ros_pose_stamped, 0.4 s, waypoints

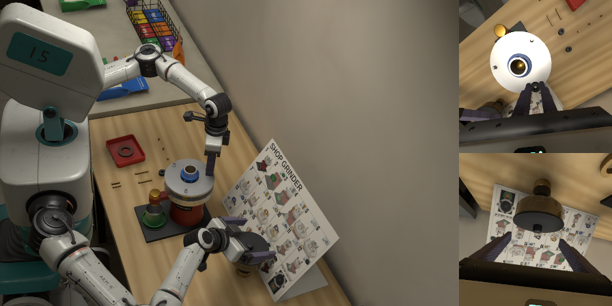R 603 -155 157, 78 33 -53, -39 92 0, 128. L 505 91 208, 0 0 -100, 27 96 0, 23. Base. Camera 171 -1042 1434, 23 68 -70, 97 -21 12
right_pose: {position: {x: 0.6026, y: -0.1546, z: 0.1571}, orientation: {x: -0.176, y: 0.857, z: 0.098, w: 0.474}}
right_gripper: {position: 0.1276}
left_pose: {position: {x: 0.5048, y: 0.0913, z: 0.2080}, orientation: {x: 0.136, y: 0.991, z: 0.000, w: 0.000}}
left_gripper: {position: 0.0227}
base: {forward: 0.0000, left: 0.0000, turn_left: 0.000}

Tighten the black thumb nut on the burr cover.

right_pose: {position: {x: 0.6020, y: -0.1554, z: 0.1572}, orientation: {x: -0.174, y: 0.859, z: 0.100, w: 0.472}}
left_pose: {position: {x: 0.5035, y: 0.0909, z: 0.2075}, orientation: {x: 0.174, y: 0.985, z: 0.000, w: 0.000}}
left_gripper: {position: 0.0337}
base: {forward: 0.0002, left: 0.0000, turn_left: 0.001}
